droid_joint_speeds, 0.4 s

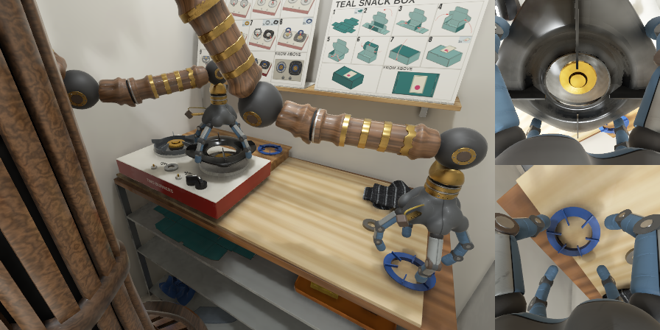R joints 42 29 70 77 -26 -89 -97, 118 -824 877, 1 0 -100, 98 -19 1, 122, tips 0 -71 179, 71 0 179, 0 71 179, -71 0 179. L joints -26 30 -39 76 19 -100 -53, 489 -261 965, 0 1 -100, 46 89 1, 195, tips 0 126 167, 127 0 167, 0 -127 167, -127 0 167. Torso joints 616. Base. Camera -374 -473 1362, 88 11 -47, 12 -99 -1

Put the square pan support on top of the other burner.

[0.12, 0.05, 0.02, -0.15, -0.04, 0.11, -0.05, 0.37, 0.000, 0.000, 0.000, 0.000, 0.000, 0.000, 0.000, 0.000, 0.000, 0.000, 0.000, 0.000, -0.03, 0.04, 0.00, -0.07, 0.02, 0.03, -0.02, 0.00, 0.000, 0.000, 0.000, 0.000, 0.000, 0.000, 0.000, 0.000, 0.000, 0.002, -0.002, 0.000, -0.001, 0.000, 0.000, 0.000]
